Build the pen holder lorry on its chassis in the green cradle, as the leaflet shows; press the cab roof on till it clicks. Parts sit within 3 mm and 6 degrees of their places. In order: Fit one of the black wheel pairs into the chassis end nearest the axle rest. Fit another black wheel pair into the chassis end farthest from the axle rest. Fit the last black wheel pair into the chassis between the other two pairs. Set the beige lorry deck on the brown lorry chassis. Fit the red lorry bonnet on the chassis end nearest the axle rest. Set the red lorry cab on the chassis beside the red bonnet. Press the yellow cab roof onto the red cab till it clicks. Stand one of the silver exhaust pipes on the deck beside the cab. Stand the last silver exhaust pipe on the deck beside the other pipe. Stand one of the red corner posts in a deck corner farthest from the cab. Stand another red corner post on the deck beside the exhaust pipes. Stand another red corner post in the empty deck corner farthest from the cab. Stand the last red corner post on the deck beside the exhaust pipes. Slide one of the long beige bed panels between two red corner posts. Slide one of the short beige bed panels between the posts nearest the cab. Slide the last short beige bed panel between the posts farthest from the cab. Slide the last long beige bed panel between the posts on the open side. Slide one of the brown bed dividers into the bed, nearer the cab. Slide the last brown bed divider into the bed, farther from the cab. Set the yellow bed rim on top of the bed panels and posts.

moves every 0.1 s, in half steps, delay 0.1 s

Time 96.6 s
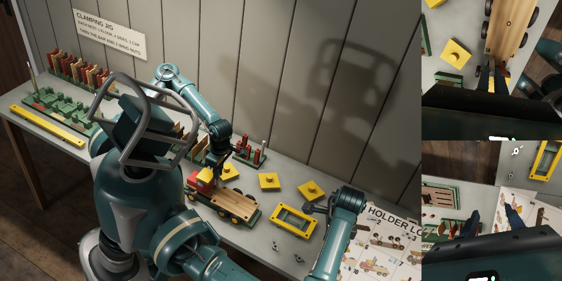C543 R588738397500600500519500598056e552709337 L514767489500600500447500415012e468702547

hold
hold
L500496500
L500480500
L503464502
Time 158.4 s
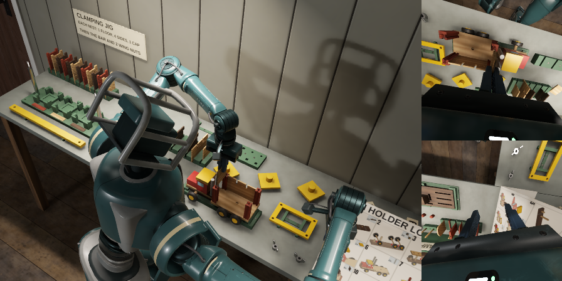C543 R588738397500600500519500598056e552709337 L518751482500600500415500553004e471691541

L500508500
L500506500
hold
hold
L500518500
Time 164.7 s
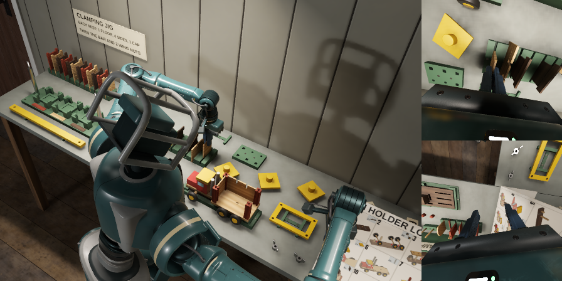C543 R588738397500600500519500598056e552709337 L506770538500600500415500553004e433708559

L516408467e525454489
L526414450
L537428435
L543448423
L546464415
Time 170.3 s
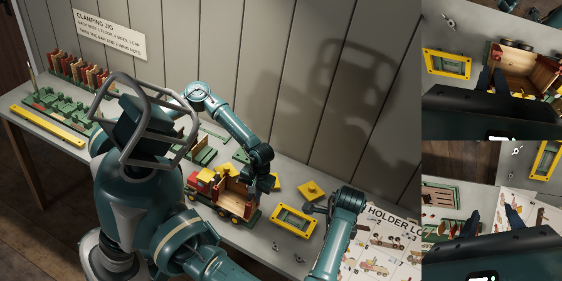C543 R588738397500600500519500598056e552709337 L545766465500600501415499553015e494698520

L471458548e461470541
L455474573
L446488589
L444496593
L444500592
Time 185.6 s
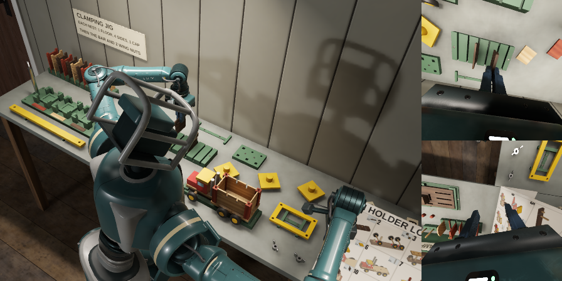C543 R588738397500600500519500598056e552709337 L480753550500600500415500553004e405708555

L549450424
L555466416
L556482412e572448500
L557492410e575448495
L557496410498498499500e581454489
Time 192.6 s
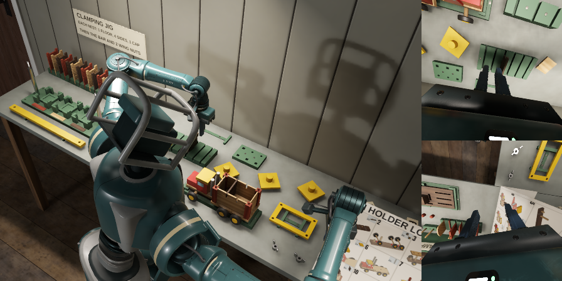C543 R588738397500600500519500598056e552709337 L493760543500600499415500553015e420700557

L474564553
L487566528
L496552509
L500528500501500498500
hold
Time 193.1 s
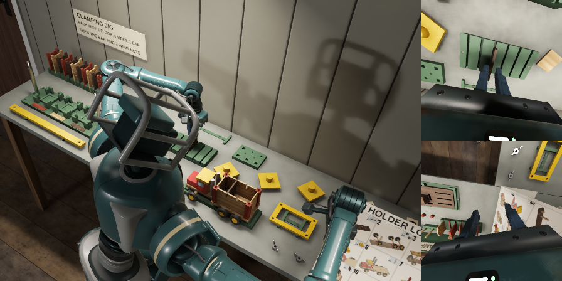C543 R588738397500600500519500598056e552709337 L490773548500600500416500554015e416706557

hold
hold
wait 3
L500514500
L500528500
L498534499
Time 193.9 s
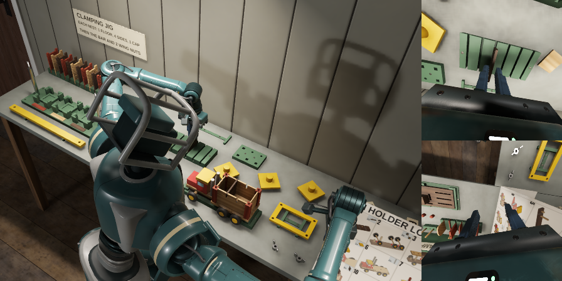C543 R588738397500600500519500598056e552709337 L490775548500600500415500553015e417707557

L500530500
L500518500
hold
L500500500
L500500500500500500485
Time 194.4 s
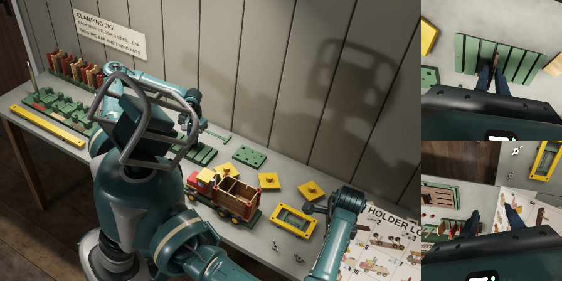C543 R588738397500600500519500598056e552709337 L490780548500600500416500553015e417708558

hold
hold
hold
L500496500
L500480500
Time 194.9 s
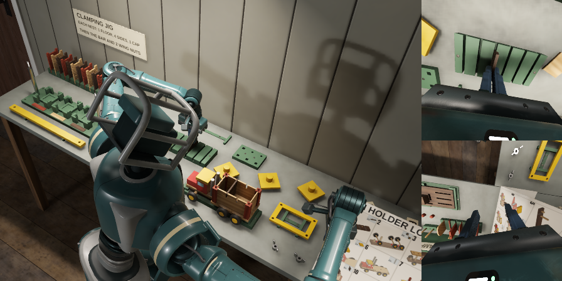C543 R588738397500600500519500598056e552709337 L490780548500600500415500553004e417708558

L501458498
L502432494e496476495
L505414489
L513406478
L522406462
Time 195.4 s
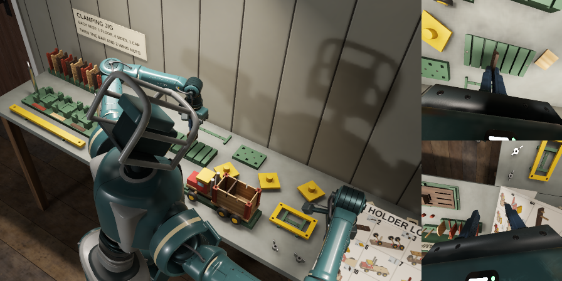C543 R588738397500600500519500598056e552709337 L492761545500600500415500553004e417703557

L534418443
L542434427e557446489
L549454417e568444484
L553468412e576450480
L554484408498498499500e581460477
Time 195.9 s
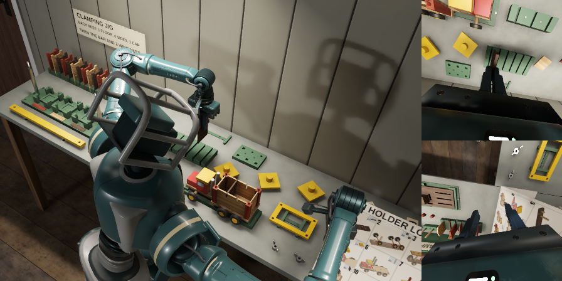C543 R588738397500600500519500598056e552709337 L503745526500600500415499553004e433689553

L556494405e586466473
L557498406e588468467
L557500406e588472460
L556500405e587476454
L556500405e587480447
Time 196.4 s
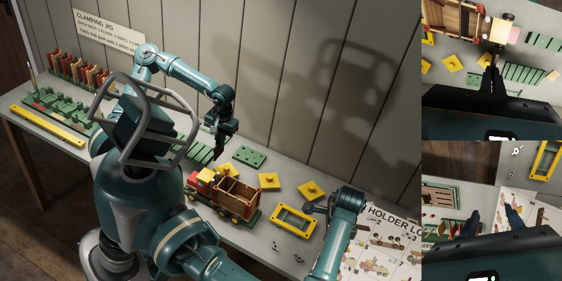C543 R588738397500600500519500598056e552709337 L518744500500600500415500553004e457680543

L555502406e583484442
L555504406e580490437
L556506407498498499500e578496433
L552510414e569502434
L535522441
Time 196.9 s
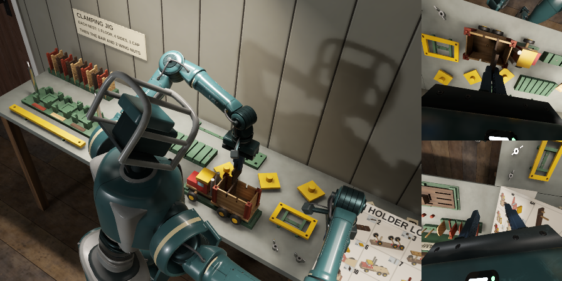C543 R588738397500600500519500598056e552709337 L533746475500600500414500552004e479678526

L517530473
L506522492
L501508498500500500500
hold
hold
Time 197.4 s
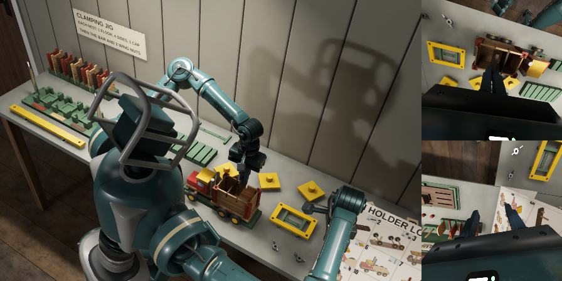C543 R588738397500600500519500598056e552709337 L535750471500600500414500552004e483680523

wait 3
L502504501
L502506501502502501500
L500508500
L500510500
L500510500
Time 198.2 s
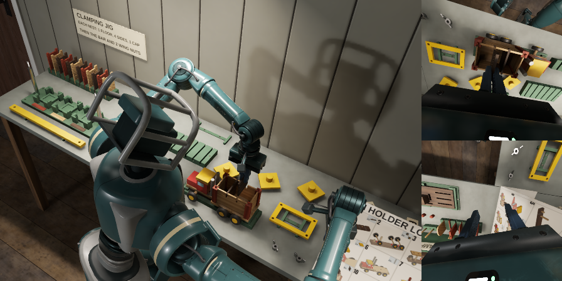C543 R588738397500600500519500598056e552709337 L536751471499600500415499553004e483681523

L500508500
L500506500
hold
L500500500
hold
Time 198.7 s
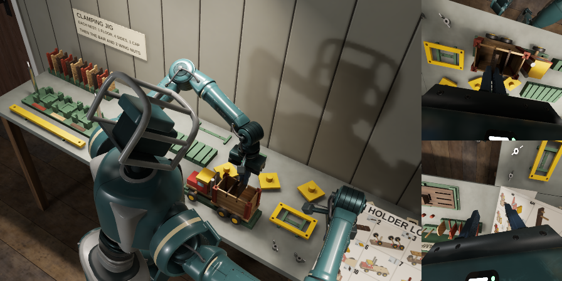C543 R588738397500600500519500598056e552709337 L536753471499600500415499553004e484681523

hold
L500522500
L500544500
L500556500
L500556500
L500544500
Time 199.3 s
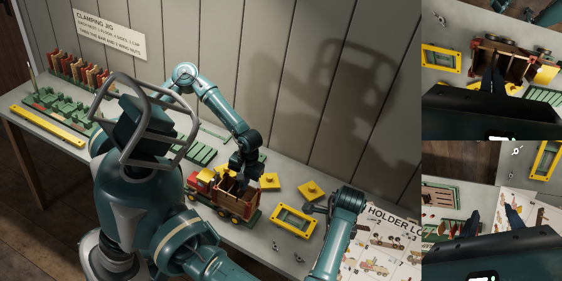C543 R588738397500600500519500598056e552709337 L536765471499600500415499553004e486686523

L500528500e505504496
L500512500e502498497
hold
L500500500
hold
hold
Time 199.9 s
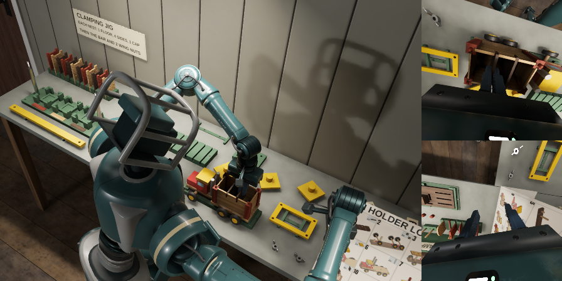C543 R588738397500600500519500598056e552709337 L536767471499600500415499553004e487687523

L500506500
L500512500
L500514500
R500502503500500500540 L500514500
R498508520500502500540
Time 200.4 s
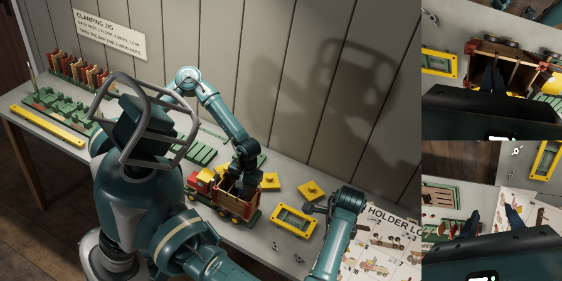C543 R588738397500600500519500598056e552709337 L536770471500600500415499553004e488688523

R497518542500506500540 L500502500500500500511
R497530566500510500539 L499502502
R495540583500512500500 L499498502
R494542591500512500500 L500480500
R495542593502512501500 L500460500
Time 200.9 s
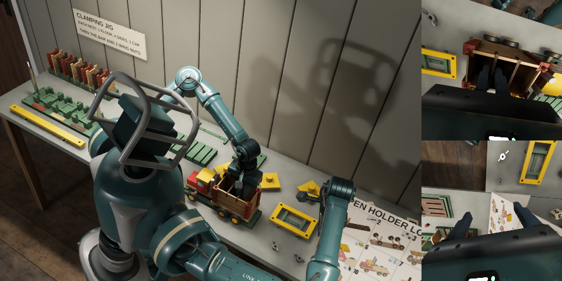C543 R587746415500600499527501596101e559707347 L535769471499600500415499553015e488688523

R495542593502514501500 L495442507
R495542593500514500500e530494571 L490434517
R495544593501512498500e526494573 L476436544
R494544591501512498500e524502576 L463446569
R493548589502512501500e520504578 L454462585
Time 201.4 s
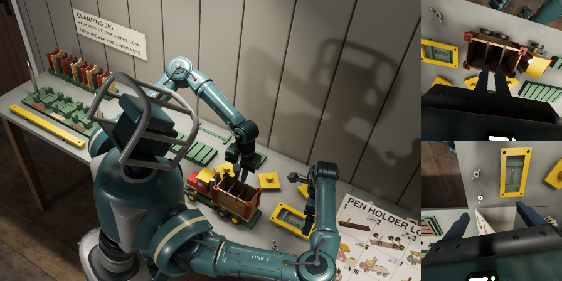C543 R585758440500600499539501592104e567706368 L531753480500600500415500553015e477681530

R494552587502512501500e517514579 L449478592
R497560579501514498500e513518575 L448488593
R498568572501514498500 L449494596500500500500e414510554
R498578548502512501500 L449498596e413514549
R500586524502512501500 L449500596e414520544
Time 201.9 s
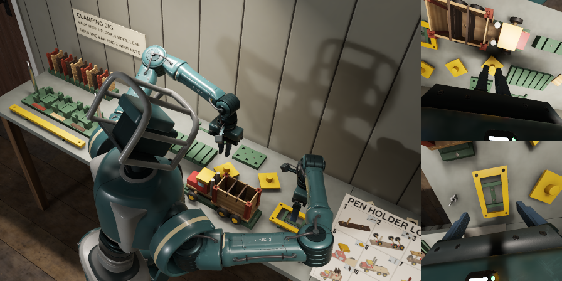C543 R584776460500600500550501587104e570712387 L517749506500600500415500553015e454683546

R501574508501508498500 L448500593e414526537
R499552502501504498500 L450500594e413528532
R498524499 L447502595e418532525
R501506498 L449502596e422534520
L448502593e424534514
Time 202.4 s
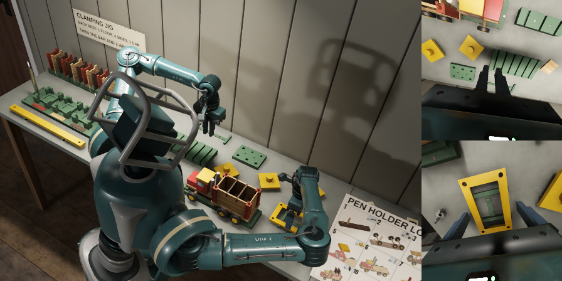C543 R584788461500600500553500585104e571717388 L501750534500600500415500553015e431691554

R500500500 L453504587e434534509
L466512564e454528506
L480518538e475518504
L493514517
hold
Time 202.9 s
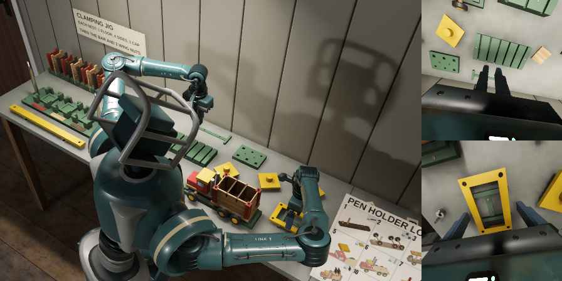C543 R584788461500600500553500585104e571717388 L495753546500600500415500553015e420698556

hold
hold
R498510496
R499520492499502502500
R499524492
R500522497
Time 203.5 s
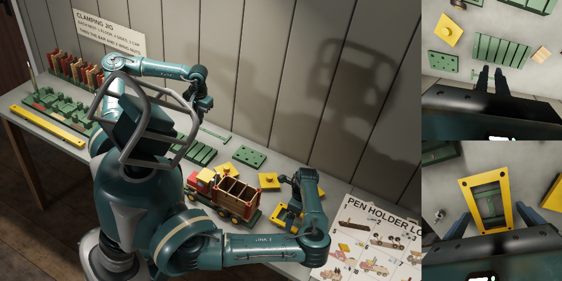C543 R584790460499600500554501584104e571718388 L495753546500600500415500553015e420698556

R500514500
hold
hold
R500500500498500499478
hold
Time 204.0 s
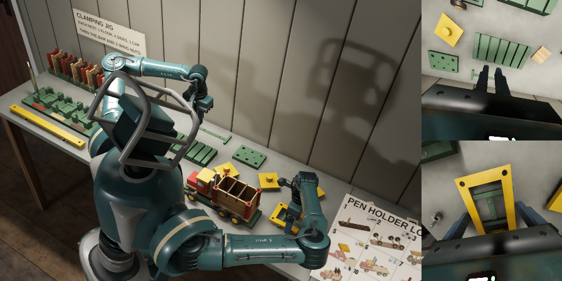C543 R584793459500600499554501584101e571719388 L495753546500600500415500553015e420698556

hold
hold
R500496500
R499476502
R499452502
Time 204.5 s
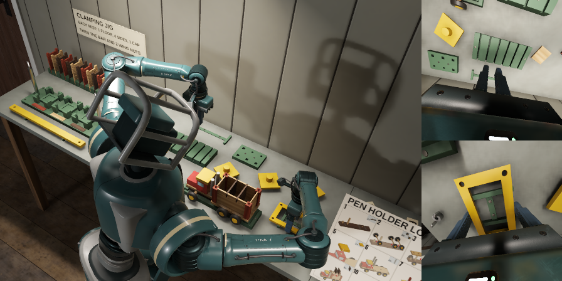C543 R584791460500600499554501584091e571718388 L495753546500600500415500553015e420698556

R500426500
R498406499502500501500
R493396500
R482400504
R457416511
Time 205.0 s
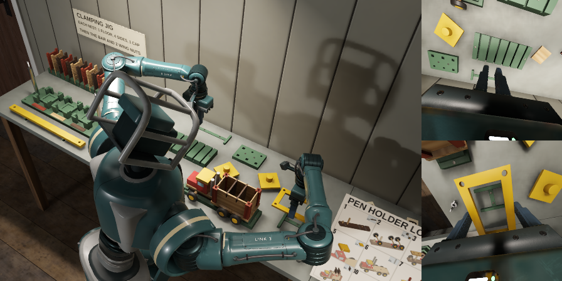C543 R582767460500600500554500584091e570708386 L495753546500600500415500553015e420698556

R432434516
R414460520
R404482525
R398496526e494482533
R398500526e493484537
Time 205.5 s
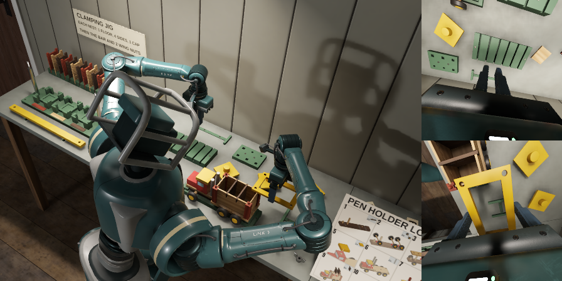C543 R559757466500600500554500584091e568702391 L495753546500600500415500553015e420698556

R402502523e493486541
R408506523e493490541
R434514517e493498537
R461520509e498504520
R486514502
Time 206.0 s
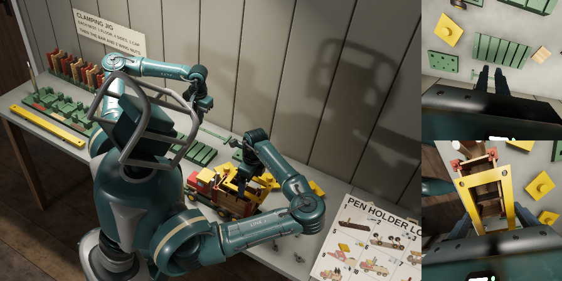C543 R539759471500600500554500584091e567700401 L495753546500600500415500553015e420698556

R497506500
hold
hold
hold
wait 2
R479500505
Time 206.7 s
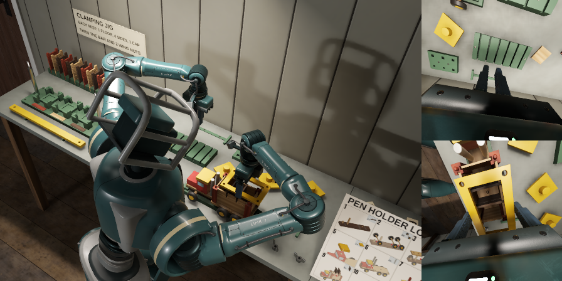C543 R539760471499600500554500584091e567700401 L495753546500600500415500553015e420698556

R461500509
R466504510498498499500
R480510508
R492514501
R497512500
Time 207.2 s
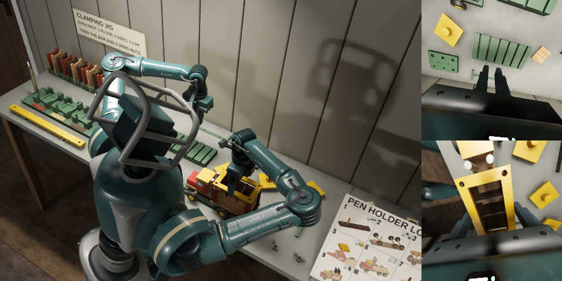C543 R532762473500600499553501585091e566700406 L495753546500600500415500553015e420698556

R500508500
R500508500
hold
hold
hold
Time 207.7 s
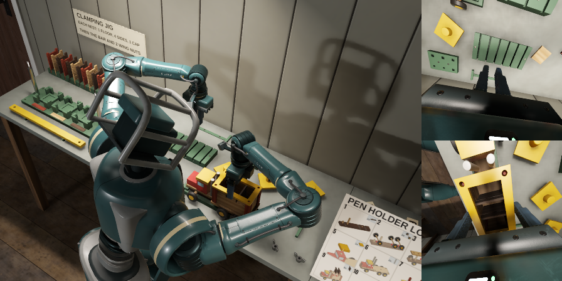C543 R532764473500600499553501585091e566701407 L495753546500600500415500553015e420698556

R502506501
R502510501
R500508500
R498502499500500500512
hold
R500502500
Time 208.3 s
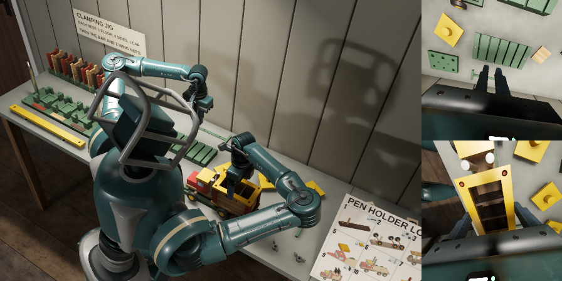C543 R532765473500600499553500585099e566702407 L495753546500600500415500553015e420698556

hold
R500496500
R500478500
R500456500
R500430497
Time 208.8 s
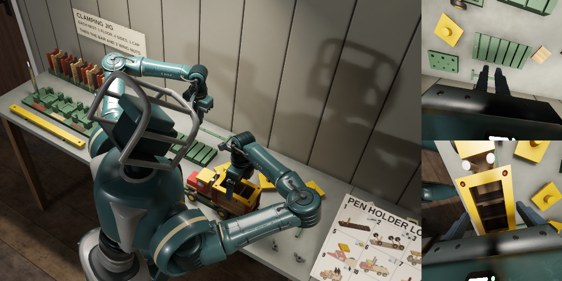C543 R532762473500600499553501585103e565700406 L495753546500600500415500553015e420698556

R499410492
R501400481e487450476
R500406466
R500434438
R499470418
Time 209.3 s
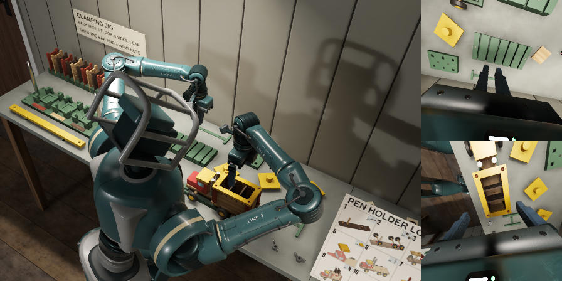C543 R532738467500600500553500585103e564689397 L495753546500600500415500553015e420698556

R502500432
R501518461
R499518484
hold
hold
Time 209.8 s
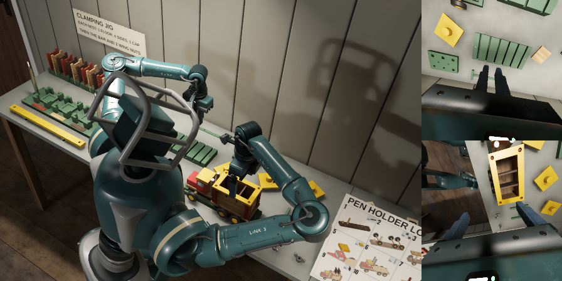C543 R532739455500600500553500585103e565691388 L495753546500600500415500553015e420698556

hold
hold
hold
hold
hold
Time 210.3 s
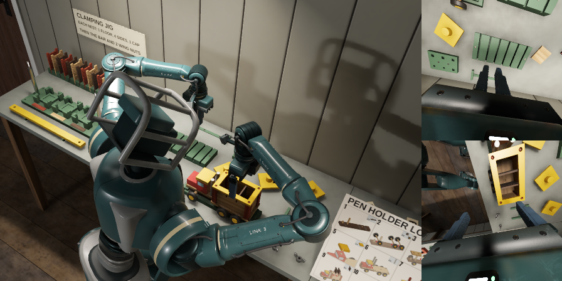C543 R532739455500600500553501584103e565691388 L495753546500600500415500553015e420698556

hold
hold
hold
hold
hold
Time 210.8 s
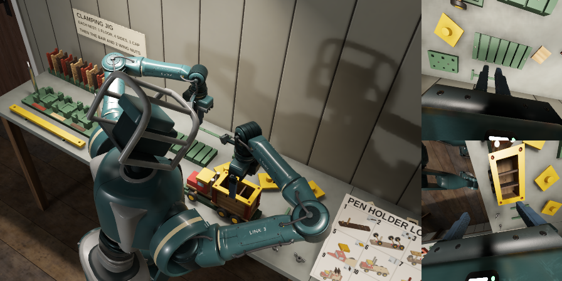C543 R532739455500600500553501584103e565691388 L495753546500600500415500553015e420698556

done
